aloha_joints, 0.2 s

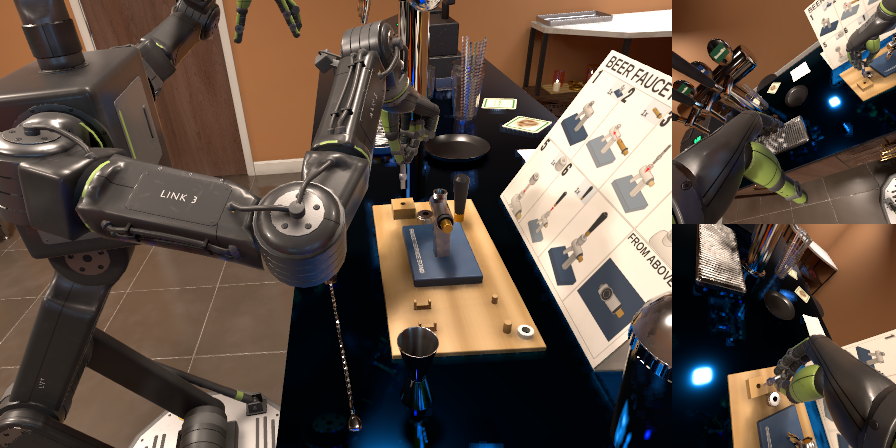R joints 77 25 -59 97 66 -82 22, 525 -26 1077, 0 0 -100, 75 67 0, 0, tips 14 39 124, 23 55 125, 6 49 124, -10 42 57, -22 41 52. L joints 117 67 -58 127 101 -110 61, 322 262 1249, 0 0 -100, -100 0 0, 96, tips 15 12 123, 21 -106 124, 4 -106 125, -13 -107 122, -28 -104 102. Torso joints 440. Base. Camera 329 -750 1406, 8 85 -53, 99 -14 -8
[2.047, 1.173, -1.016, 2.219, 1.766, -1.925, 1.066, 1.00, 0.015, 0.012, 0.123, 0.021, -0.106, 0.124, 0.004, -0.106, 0.125, -0.013, -0.107, 0.122, -0.028, -0.104, 0.102, 1.351, 0.445, -1.022, 1.686, 1.160, -1.438, 0.375, 0.00, 0.014, 0.039, 0.124, 0.023, 0.055, 0.125, 0.006, 0.049, 0.124, -0.010, 0.042, 0.057, -0.022, 0.041, 0.052, 0.440, 0.000, 0.000, 0.000]

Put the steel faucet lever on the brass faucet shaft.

[2.048, 1.172, -1.016, 2.219, 1.768, -1.926, 1.066, 1.00, 0.015, 0.012, 0.123, 0.021, -0.106, 0.124, 0.004, -0.106, 0.125, -0.013, -0.107, 0.122, -0.028, -0.104, 0.102, 1.364, 0.457, -1.024, 1.721, 1.101, -1.479, 0.517, 0.00, 0.016, 0.045, 0.122, 0.023, 0.049, 0.123, 0.006, 0.049, 0.125, -0.010, 0.042, 0.056, -0.021, 0.041, 0.052, 0.440, 0.000, 0.000, 0.000]
